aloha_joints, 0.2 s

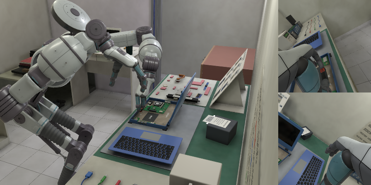R joints 138 92 -64 118 -97 94 -143, 561 -536 311, 1 0 -100, 97 -25 1, 119, tips 21 -14 152, 30 130 154, 6 130 155. L joints 134 15 -99 102 108 -47 -18, 592 -240 47, -1 1 -100, 15 99 0, 23, tips 24 -27 134, 25 -87 135, 9 -55 79. Torso joints 278. Base. Camera 717 -1581 754, -9 91 -41, 100 10 -1
[2.344, 0.267, -1.721, 1.784, 1.881, -0.815, -0.312, 0.20, 0.024, -0.027, 0.134, 0.025, -0.087, 0.135, 0.009, -0.055, 0.079, 2.404, 1.604, -1.119, 2.060, -1.689, 1.644, -2.490, 1.00, 0.021, -0.014, 0.152, 0.030, 0.130, 0.154, 0.006, 0.130, 0.155, 0.278, 0.000, 0.000, 0.000]

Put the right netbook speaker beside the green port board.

[2.307, 0.246, -1.707, 1.750, 1.913, -0.845, -0.420, 0.07, 0.025, -0.033, 0.132, 0.026, -0.080, 0.133, 0.009, -0.055, 0.079, 2.407, 1.602, -1.117, 2.061, -1.687, 1.648, -2.488, 1.00, 0.021, -0.014, 0.152, 0.030, 0.130, 0.154, 0.006, 0.130, 0.155, 0.277, 0.000, 0.000, 0.000]
